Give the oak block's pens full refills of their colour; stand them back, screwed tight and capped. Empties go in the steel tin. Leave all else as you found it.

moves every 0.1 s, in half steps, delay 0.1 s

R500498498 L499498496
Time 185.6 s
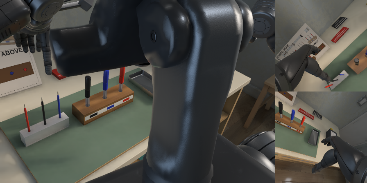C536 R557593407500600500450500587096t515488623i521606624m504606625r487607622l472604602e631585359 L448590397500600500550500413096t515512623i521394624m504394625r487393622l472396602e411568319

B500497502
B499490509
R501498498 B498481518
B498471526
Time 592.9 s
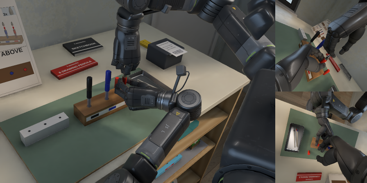C536 R501603424472577558533564431018t515530624i523564625m507563625r490540566l478539559e567559451 L503620421453521586588500548009t516465625i524442625m507441625r490457556l478458551e507639333

R499508494501384498500e527524518
R499514494502400500500e524520515
R499516494500442500500
R499514496500496498500
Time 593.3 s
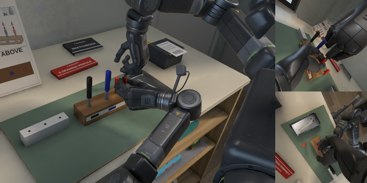C536 R499605422438576518573565478017t515530624i523563625m507562625r490540566l478539559e573564455 L503620421453521586588500548009t516465625i524442625m507441625r490457556l478458551e507639333

R500508500500556498500m499502501
R500504500500596500500
R502502500502614500500i501503501m500504501e474484486
R502502500502618500500m500503501
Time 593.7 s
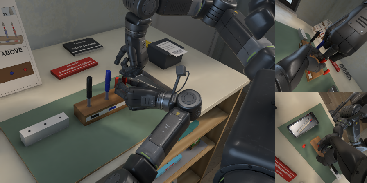C536 R500606423447577535564564457016t515530624i523561624m506562624r490540566l478539559e570564454 L503620421453521586588500548009t516465625i524442625m507441625r490457556l478458551e507639333

R502500500500616500500i501504502m501503502e480482486
R504500501500618502500
R504498499500618502500i500504501
R503500497502618500500i500504501e487490491
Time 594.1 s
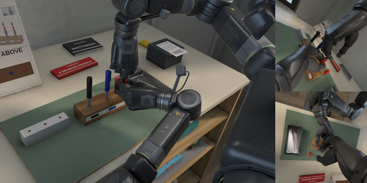C536 R502607425489577563513564424018t515530624i524562626m506564626r490540566l478539559e565560450 L503620420453521586588500548009t516465625i524441625m507441625r490457556l478458551e507639333

R503500497502618500500
R503500497502618500500i499504500m501501500e497488495
R503500497500618502500i499504500
R503500495500618502500e509490502
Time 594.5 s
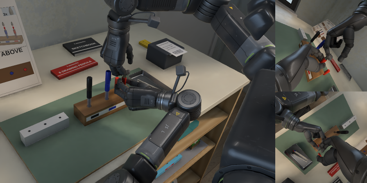C536 R505607424544576547449564443018t515530624i524562625m506563626r490540566l478539559e564557449 L503620421453521586588500548009t516465625i524441625m507441625r490457556l478458551e507639333

R503500495500618500500
R502500493502616500500i499505501e517490504
R500500494502618500500
R500500494502618500500e527490508
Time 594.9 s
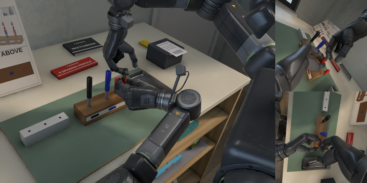C536 R506607422564577508424564490018t515530624i524563625m506563625r490540566l478539559e566556449 L503620421453521586588500548009t516464625i524441625m507441625r490457556l478458551e507638333

R499500494500618500500m501502500
R499500494500618500500e531486507
R499500494500618500500
R497500497502618500500
